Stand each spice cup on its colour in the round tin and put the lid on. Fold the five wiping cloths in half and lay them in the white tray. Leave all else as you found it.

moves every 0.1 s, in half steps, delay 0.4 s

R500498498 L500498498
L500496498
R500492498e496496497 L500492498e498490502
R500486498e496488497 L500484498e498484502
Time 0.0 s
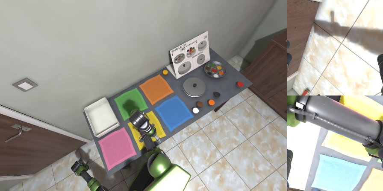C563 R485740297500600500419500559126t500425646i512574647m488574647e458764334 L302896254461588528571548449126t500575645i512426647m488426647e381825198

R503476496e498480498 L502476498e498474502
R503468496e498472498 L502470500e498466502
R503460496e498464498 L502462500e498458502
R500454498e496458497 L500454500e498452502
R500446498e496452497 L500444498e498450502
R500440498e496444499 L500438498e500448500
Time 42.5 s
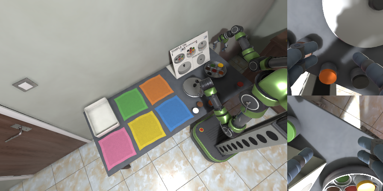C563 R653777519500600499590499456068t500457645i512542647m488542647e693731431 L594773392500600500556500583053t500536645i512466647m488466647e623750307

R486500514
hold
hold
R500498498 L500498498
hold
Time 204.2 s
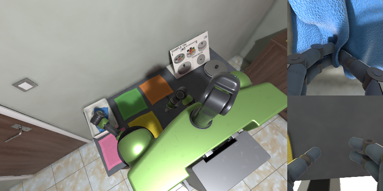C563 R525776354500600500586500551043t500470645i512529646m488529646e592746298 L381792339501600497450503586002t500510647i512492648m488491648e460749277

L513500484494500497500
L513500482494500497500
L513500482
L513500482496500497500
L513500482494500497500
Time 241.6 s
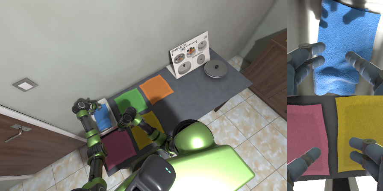C563 R438766315500600500587500550043t500470645i512529646m488529646e516750279 L364776356482598510586510550030t500524645i512477647m488477647e402728267

L505498505 B499503500
hold
hold
hold
hold
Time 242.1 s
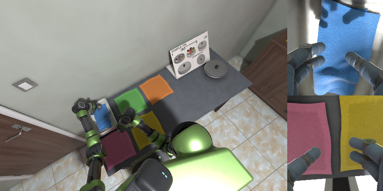C563 R437766313500600500587500550043t500470645i512529646m488529646e514750277 L364776356482598510586510550030t500524645i512477647m488477647e401728266

R491500503t500507500i500493500m500493500 L502498500
R479502507502500502500t500512500i500488500m500489500 L502500502
R461504514504500503500t500512500i500488500m500489500 L501502504500500498500
R446504520506500503500t500502500i500499500m500499500 L499504506
R431506525507500505500t500506498i500495499m500495499 L499504508501500496500
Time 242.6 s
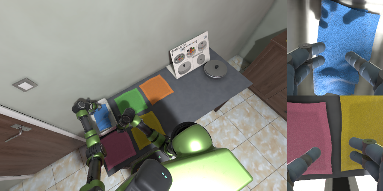C563 R436766313500600500587500550042t500470645i512529646m488529646e514750277 L364776356482598510586511550030t500524645i512477647m488477647e401728266

R421508528509500506500t500501500i500499500m500499500 L500504510
R416508531509500506500t500507498i500494499m500495499 L500504510503500496500
R414508531509500506500t500510497i500492498m500493498 L500504512503500496500
R414508533509500508500t500499500i500501500m500501500 L500506510503500496500
R414508533509498508500t500502500i500497500m500497500 L500506510501500496500
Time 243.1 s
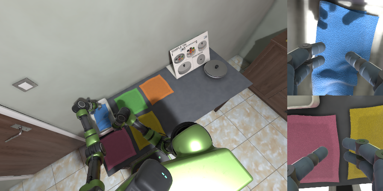C563 R424767318498600504587500550018t500483644i512517646m488518646e506748281 L364777358484598510586509550030t500524645i512477647m488477647e400726268

R414508533509498508500t500495503i500503502m500501502 L500506510501500496500
R416510531509500506500t500501500i500499500m500499500 L500506510501500496500
R423514528509500506500t500497502i500502501m500501501 L500508510503500496500
R433520526509500506500 L501512508503500496500
R446528522507500505500t500498501 L501514508
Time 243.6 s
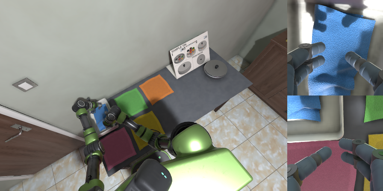C563 R405769325494599510586500551011t500486644i512514646m488515646e493743287 L364779361487599511586506550030t500524645i512477647m488477647e399723270

R456534519505500505500i500501500 L500518510501500496500
R465540519 L502522511
R469542517503500505500 L501524508503500496500
R471546516 L501524506
R473544514504500503500 L499524504
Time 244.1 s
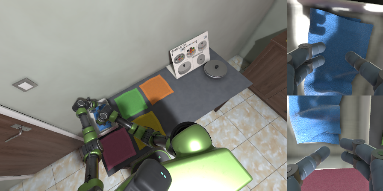C563 R391774331492598515586499550015t500484646i512515647m488516647e485739290 L364781363489599512586503550030t500524645i512477647m488477647e397721272

R480540511 L502522502502500498500
R489534506 L502518502
R495528503502500502500 L502516502
R498526502 L502516500
R500526500 L502518498
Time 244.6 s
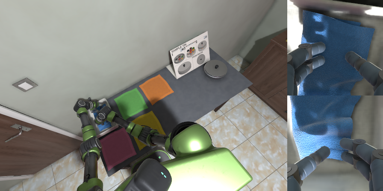C563 R384783335490598517586500550015t500484646i512516647m488516647e481736292 L363787365491599513586501550030t500524645i512477647m488477647e396718274

R502524498 L503516496
R502520498 L502512498
R502514498 L502508498
R502510498 L502506498
R502508498 L502504498
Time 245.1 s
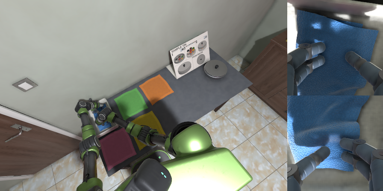C563 R382790336490598518586500550015t500484646i512516647m488516647e480735293 L363791366492599514586500550030t500524645i512477647m488477647e395716276

R502508498 L503504496
R502506500 L505504497
hold
hold
L503500496
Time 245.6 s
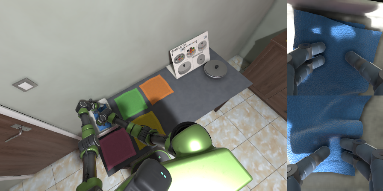C563 R382793336489598518586500550015t500484646i512516647m488516647e480735293 L363794366492599514586500550030t500524645i512477647m488477647e394714277

hold
R502500498
Rm500499500 Lt500500501
R503500496
R505500495
R506500491t500499499 L502500498
R508500489
R508500487m500501501 Lm500499500
R508500485
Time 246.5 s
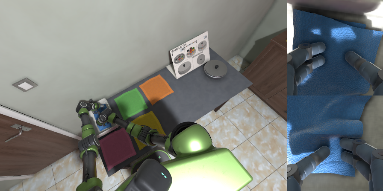C563 R382794335489598518586500550015t500484646i512515647m488515646e480735293 L363794366492599514586500550030t500524646i512477647m488477647e394714277

R508500485t500500501
R509500483
R509500483m500501500 Lt500500499
R508500485t500501500
R508500485
